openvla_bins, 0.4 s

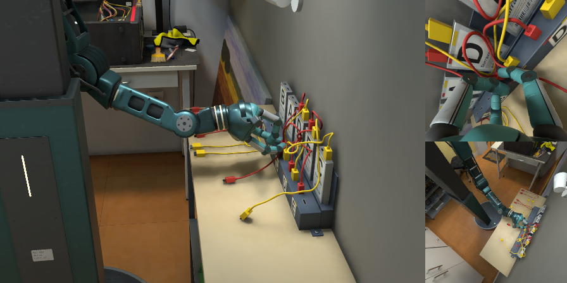R 170 -1 1278, 86 40 32, -51 76 40, 12, tips 0 15 119, 11 6 150, -13 7 150. Base. Camera 688, 0 -88 -48

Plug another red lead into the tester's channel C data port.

130 134 131 124 128 128 0 128 128 128 128 128 128 128 128 128 128 128 128
